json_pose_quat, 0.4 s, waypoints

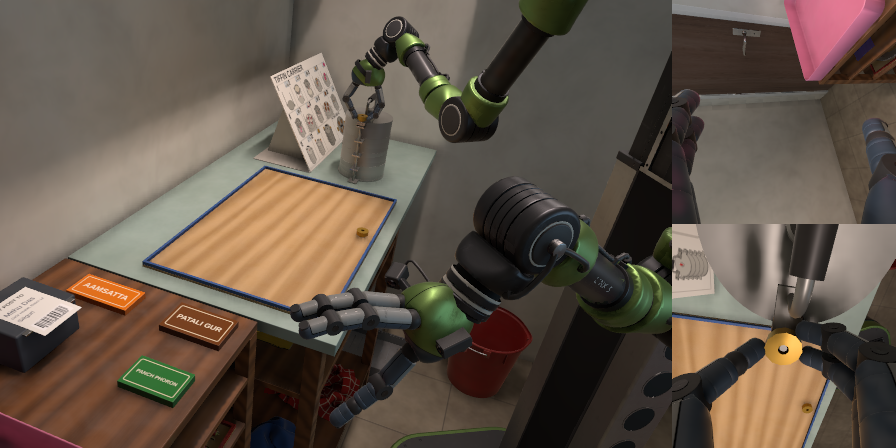R 268 -717 207, -2 0 -100, -96 27 1, 24, tips 0 -23 143, 12 18 145, -12 19 145. L 565 316 294, 92 18 -34, -33 -6 -94, 126, tips 0 75 145, 12 -74 147, -12 -74 147. Base. Camera 672 670 663, -22 -84 -49, -97 19 12
{"right": {"position": [0.268, -0.717, 0.207], "rotation": [0.006, 0.603, -0.798, -0.005], "gripper": 0.024, "thumb": [0.000, -0.023, 0.143], "index": [0.012, 0.018, 0.145], "middle": [-0.012, 0.019, 0.145]}, "left": {"position": [0.565, 0.316, 0.294], "rotation": [0.446, -0.631, 0.519, -0.364], "gripper": 0.126, "thumb": [0.000, 0.075, 0.145], "index": [0.012, -0.074, 0.147], "middle": [-0.012, -0.074, 0.147]}, "base": [0.000, 0.000, 0.000]}

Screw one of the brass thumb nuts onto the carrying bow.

{"right": {"position": [0.268, -0.717, 0.208], "rotation": [0.000, 0.662, -0.749, -0.002], "gripper": 0.005, "thumb": [0.000, 0.004, 0.131], "index": [0.012, -0.005, 0.136], "middle": [-0.012, -0.003, 0.136]}, "left": {"rotation": [0.446, -0.632, 0.519, -0.365]}}
